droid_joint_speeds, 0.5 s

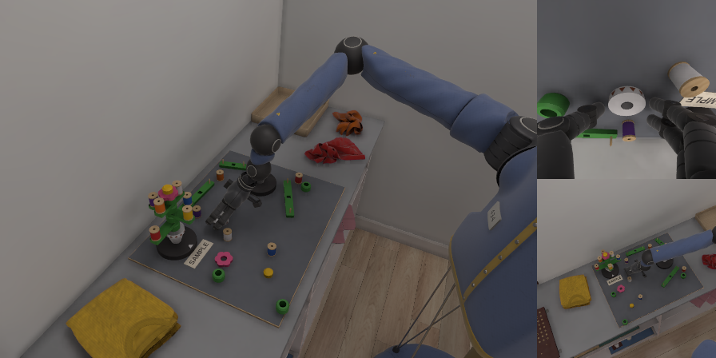R joints 99 42 -115 105 -55 -25 68, 881 -235 35, 50 0 -86, 14 99 9, 70, tips 0 -47 177, 15 46 178, -15 45 178. Torso joints 624. Base. Camera 594 651 987, 10 -75 -65, -98 -17 4

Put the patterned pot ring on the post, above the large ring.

[0.00, 0.00, 0.00, 0.00, 0.00, 0.00, 0.00, 0.71, 0.000, 0.028, 0.000, 0.000, -0.030, -0.001, 0.000, -0.028, 0.000, 0.000, 0.000, 0.000, 0.000]
